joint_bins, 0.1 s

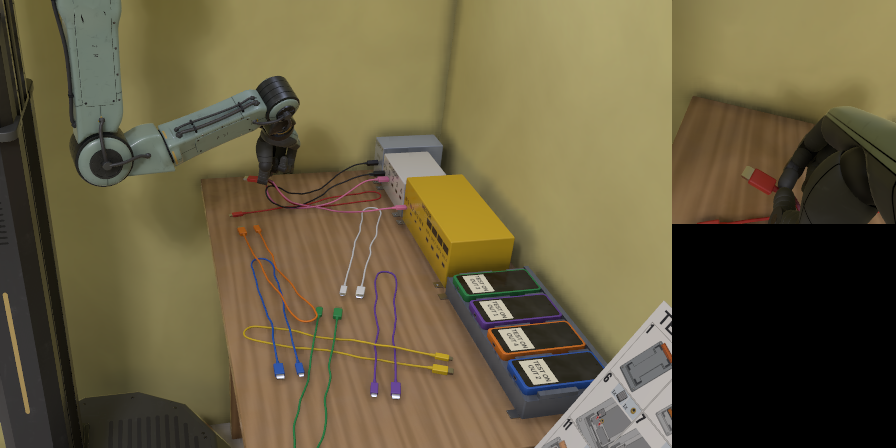R joints -12 -9 116 29 -92 -45, 381 179 68, -17 -2 -99, 41 91 -9, 0, tips 22 47 130, 25 64 131, 8 52 85, -13 49 76. Torso joints 730. Base. Camera 158 -1333 830, 22 84 -49, 97 -22 5

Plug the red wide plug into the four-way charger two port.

129 127 130 123 136 149 0 128 128 128 128 128 128 128 128 128 128 128 128 128 128 128 128
